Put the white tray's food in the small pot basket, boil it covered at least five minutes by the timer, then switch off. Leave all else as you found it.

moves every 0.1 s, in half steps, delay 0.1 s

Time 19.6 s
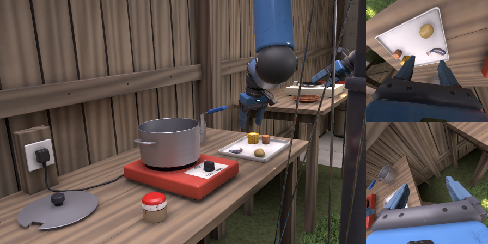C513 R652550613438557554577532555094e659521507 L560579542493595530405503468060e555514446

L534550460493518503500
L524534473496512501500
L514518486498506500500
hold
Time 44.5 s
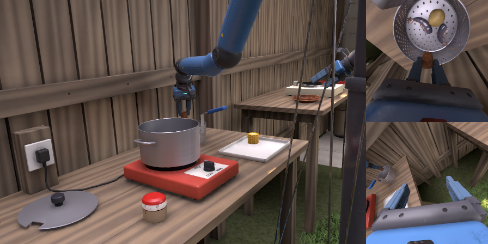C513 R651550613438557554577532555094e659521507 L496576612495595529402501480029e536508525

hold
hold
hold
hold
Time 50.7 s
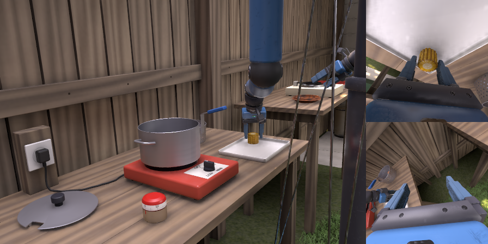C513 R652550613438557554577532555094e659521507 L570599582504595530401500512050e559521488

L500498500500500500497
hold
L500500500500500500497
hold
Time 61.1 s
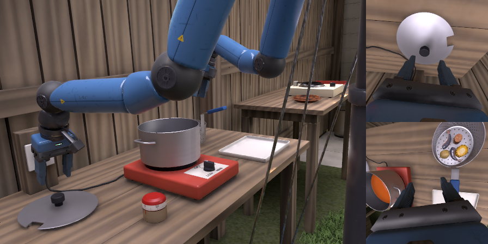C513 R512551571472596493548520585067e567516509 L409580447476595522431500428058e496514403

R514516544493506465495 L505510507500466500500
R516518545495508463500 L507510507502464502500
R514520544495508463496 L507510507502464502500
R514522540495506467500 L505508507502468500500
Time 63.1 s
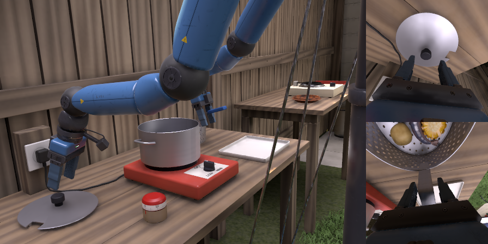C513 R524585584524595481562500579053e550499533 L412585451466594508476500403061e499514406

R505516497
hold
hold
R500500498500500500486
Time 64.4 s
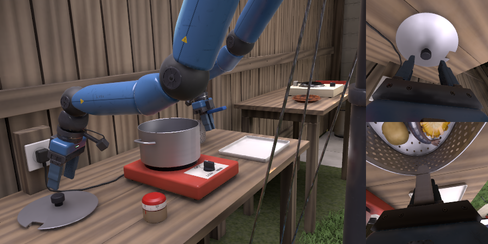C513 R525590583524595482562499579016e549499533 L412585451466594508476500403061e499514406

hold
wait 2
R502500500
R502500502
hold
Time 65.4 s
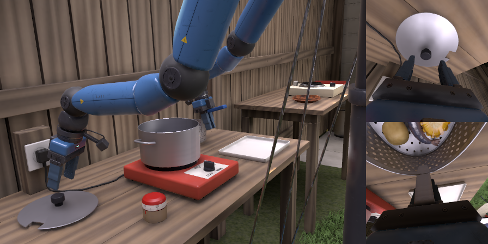C513 R525586584525595481562500579016e551500532 L411585451466594508476499403061e499514406

R486422496502488502500
R479428491502478502500
R471446490502472502500
R475466492502474502500
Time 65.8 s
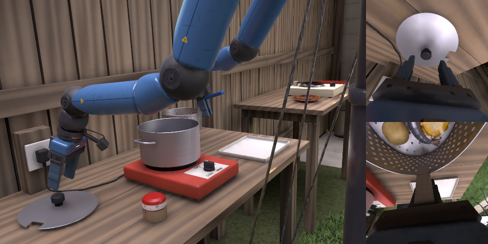C513 R522572582526595485551500586016e551504527 L412585451466594508476499403061e499514406

R480476495502480502500
R480478495500482502500
R479472495502478502500
R477472493502478502500
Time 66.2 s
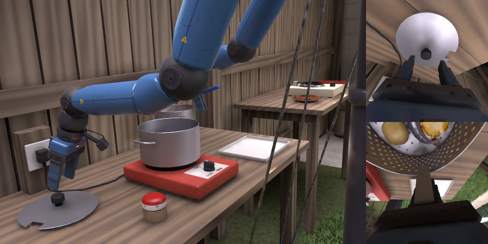C513 R516566581529595490534500594016e549504524 L412585451466594508476499403061e499514406

R481476491502480502500
R484480496502484502500
R488486496502490502500
R494490499
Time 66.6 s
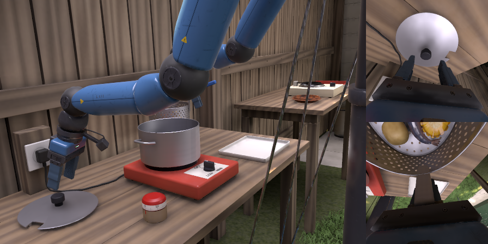C513 R513563580530595493522500597016e547504523 L411585451466594508476500403061e499514406

R498496500499498504500
hold
R500496500501500504500
hold
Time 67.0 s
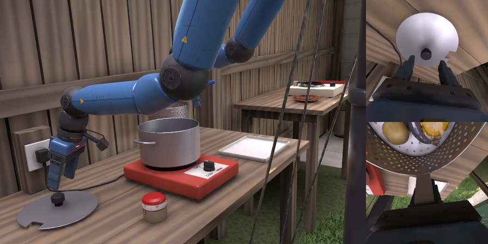C513 R513562580530595494521500598016e547504523 L412585451466594508476499403061e499514406

R500496500501500504500
hold
hold
R486492498501492504500
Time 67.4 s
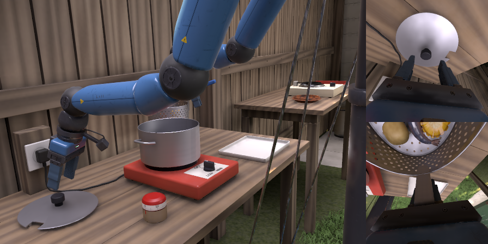C513 R513562580529595494521500598016e547505523 L412585451466594508476500403061e499514406

R472484496501482504500
R458478494502472502500
R451474493502466502500
R447474490500464502500
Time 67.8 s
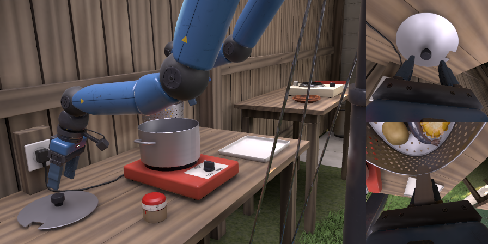C513 R506559579530595499505499600016e545504522 L412585451466594508476499403061e499514406

R447474492499464504500
R446474494501464504500
R446472494501464504500
R447472492499462504500
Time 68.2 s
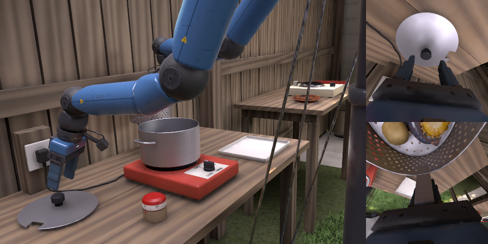C513 R494554578529595508476499597016e538501521 L411585451466594508476499403061e499514406

R449472493500462502500
R447472492500464502500
R445474492499464504500
R445474492499464504500
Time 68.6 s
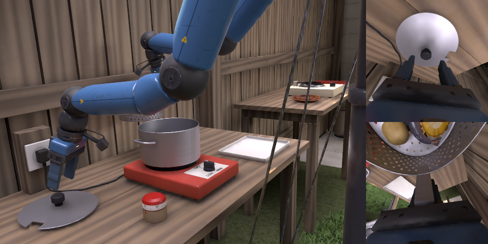C513 R482549576526595516449500586016e532497520 L411585451466594508476499403061e499514406

R447472490499464504500
R447472490499464504500
R449474489498464502500
R451474489498464502500
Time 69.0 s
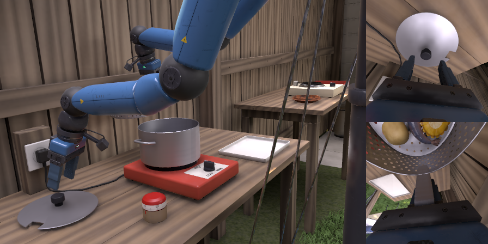C513 R470544574520595522427499568016e527493518 L412585451466594508476499403061e499514406

R451474487497464504500
R454476485497462504500
R456478484498462502500
R460478480500464502500
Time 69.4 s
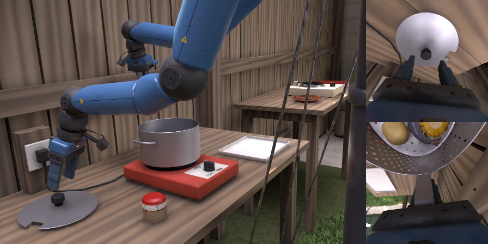C513 R460539572512596527410500544016e522490517 L411585451466594508476499403061e499514406

R460478480500464502500
R463480477498464502500
R467482475496464501500
R469484473496464501500
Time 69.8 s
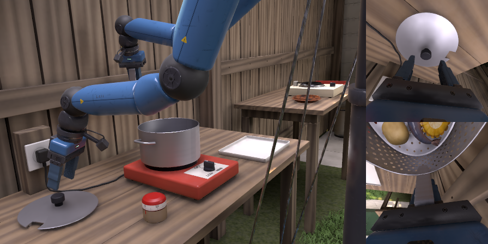C513 R450535567504596529401500513016e519488514 L411585451466594508476500403061e499514406

R472484472498464502500
R476484470498464502500
R479486467498464502500
R481486465498464500500
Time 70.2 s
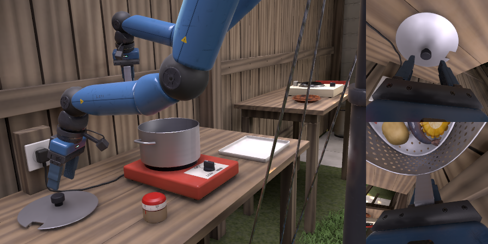C513 R445532561496595529401499488016e519489511 L411585451466594508476499403061e499514406

R483488463498464500500
R488490460498464500500
R490492458498464500500
R494494457496462499500
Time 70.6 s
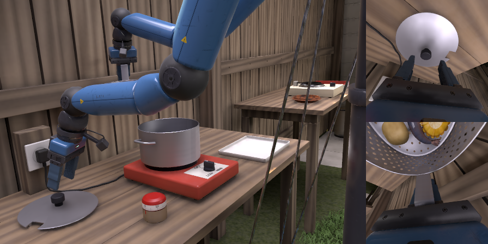C513 R441530553488595528408499460016e520492508 L411585451466594508476500403061e499514406

R496494455496462499500
R501494452498464500500
R503496448498464500500
R508498445498464500500
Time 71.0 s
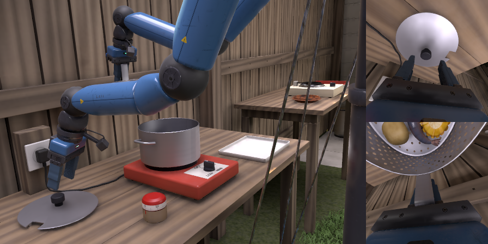C513 R440530543480595523424499436016e523497504 L411585451466594508476499403061e499514406

R510500445498466500500
R514502445498466500500
R514502445498466498500
R514502445498466498500
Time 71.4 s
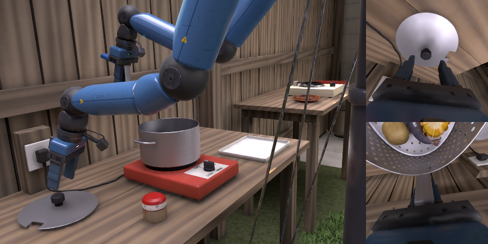C513 R442530531473595516444499417016e529502499 L411585451466594508476500403061e499514406

R516500448498466498500
R516502448498468498500
R513502449498470498500
R515504452498470498500
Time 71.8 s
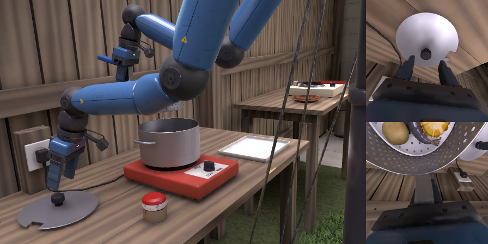C513 R445531520470595509467499406016e533506495 L412585451466594508476500403061e499514406

R515504454498470498500
R512504455498472498500
R512506455498474498500
R512506457501476496500
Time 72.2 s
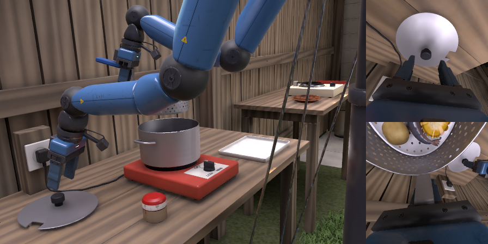C513 R448533508468595501492499400016e538510492 L412585451466594508476500403061e499514406

R514506462501476496500
R513508464499478496500
R511514467499480496500
R507524479501486496500
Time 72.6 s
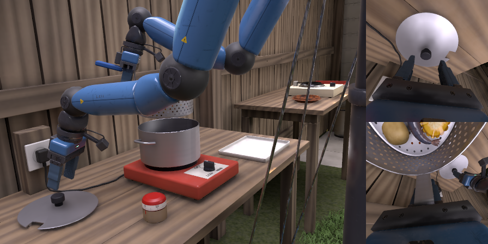C513 R450535501470595497507499400016e540511490 L412585451466594508476500403061e499514406

R506538489501492496500
R503550494
R502558498501500496500
R502562500
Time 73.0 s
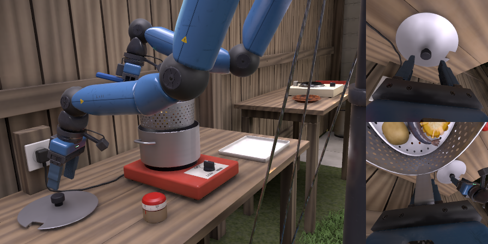C513 R450545499470595495513499401016e543513489 L412585451466594508476500403061e499514406

R502562500
R502552500
R504540501
R504520499
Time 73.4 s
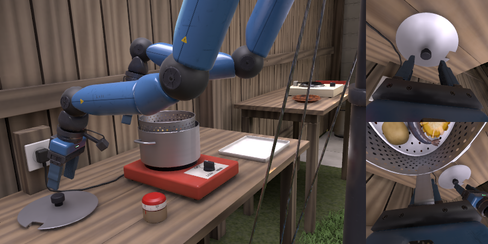C513 R450558499470595495512499401016e546514488 L412585451466594508476500403061e499514406

R502504498
hold
R502496500
hold
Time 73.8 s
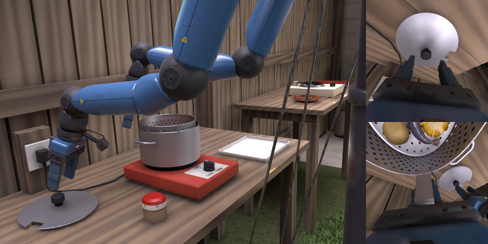C513 R451560499471596495512499401016e546514488 L412585451466594508476500403061e499514406

hold
hold
R502500498503500496500
R503502496503500494500
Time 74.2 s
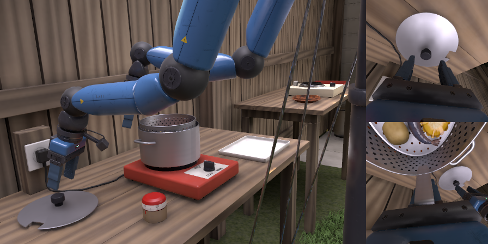C513 R451560499471596496512499401016e546514488 L412585451466594508476500403061e499514406

R501504496
R502508498
R502508500
R502508500
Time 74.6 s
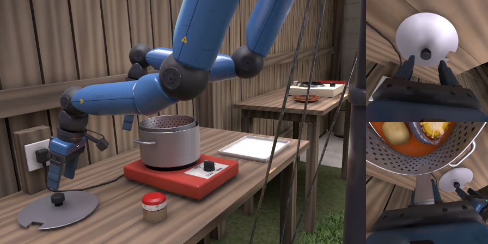C513 R451562498472596496512500401016e546514488 L411585451466594508476500403061e499514406

R502508500
R502508500
R502508500
R502508500
